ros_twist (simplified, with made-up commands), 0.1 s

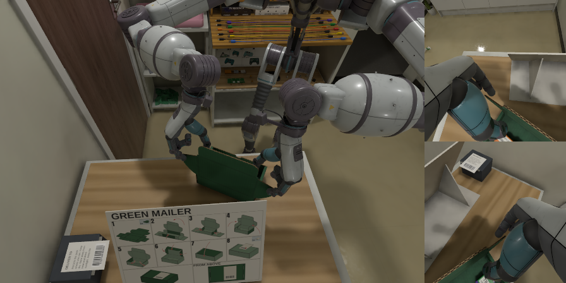R 718 -149 204, 5 43 -90, 54 -77 -34, 38, tips 21 18 153, 22 98 155, 9 55 93. L 720 77 204, 4 -42 -91, -54 -77 33, 38, tips 21 -18 153, 21 -98 155, 9 -55 93. Base. Camera 1091 73 818, -56 -24 -79, -40 91 1

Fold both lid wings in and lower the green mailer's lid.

right_twist: {linear: {x: 0.006, y: 0.007, z: -0.060}, angular: {x: 0.03, y: 0.15, z: -0.38}}
right_gripper: {position: 0.038}
right_thumb: {thumb_x: 0.000, thumb_y: 0.000, thumb_z: 0.000}
right_index: {index_x: 0.000, index_y: 0.000, index_z: 0.000}
right_middle: {middle_x: 0.000, middle_y: 0.000, middle_z: 0.000}
left_twist: {linear: {x: -0.006, y: -0.007, z: -0.062}, angular: {x: -0.02, y: 0.21, z: 0.42}}
left_gripper: {position: 0.038}
left_thumb: {thumb_x: 0.000, thumb_y: 0.000, thumb_z: 0.000}
left_index: {index_x: 0.000, index_y: 0.000, index_z: 0.000}
left_middle: {middle_x: 0.000, middle_y: 0.000, middle_z: 0.000}
cmd_vel: {linear: {x: 0.000, y: 0.000}, angular: {z: 0.00}}
